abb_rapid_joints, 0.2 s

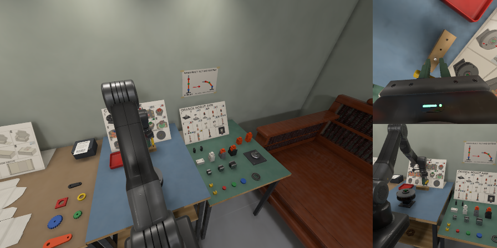R joints -4 57 68 0 55 59, 664 -19 66, 0 0 -100, 82 57 0, 22. Torso joints 482. Base. Camera -85 -29 740, 76 -27 -58, -33 -94 0
MoveAbsJ [-4.4,57.0,68.0,0.2,55.0,59.3], vmax, fine, tool0;
g_MoveTo 22.0;
Set_torso [481.8];
Set_base [0.0,0.0,0.0];

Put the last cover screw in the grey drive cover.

MoveAbsJ [-4.5,58.3,67.8,-0.3,54.0,60.1], vmax, fine, tool0;
Set_base [0.0,-0.1,0.0];
